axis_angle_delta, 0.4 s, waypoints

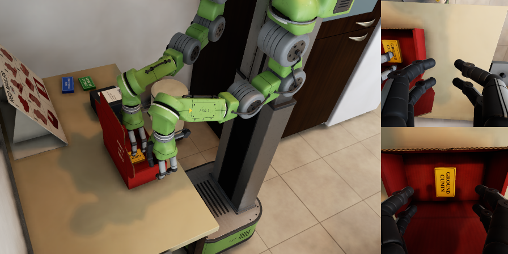R 489 32 108, 1 0 -100, -4 100 0, 100, tips 19 -58 146, 18 58 147, -18 58 147, -18 -58 147. L 474 232 174, 0 -4 -100, -2 100 -4, 30, tips 18 23 146, 18 -23 147, -18 -22 146, -18 23 147. Base. Camera 814 858 1062, -40 -59 -70, -87 47 11

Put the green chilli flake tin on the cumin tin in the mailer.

right position: 0.4 -13.8 1.3; rotation: -0.68 0.73 -0.03 0.6; thumb: 0.0 0.0 0.0; index: 0.0 0.0 0.0; middle: 0.0 0.0 0.0; ring: 0.0 0.0 0.0
left position: 0.0 -0.1 0.0; rotation: 0.88 -0.47 0.05 0.1; gripper: 3.0; thumb: 0.0 0.0 0.0; index: 0.0 0.0 0.0; middle: 0.0 0.0 0.0; ring: 0.0 0.0 -0.1
base: 0.0 0.0 0.0
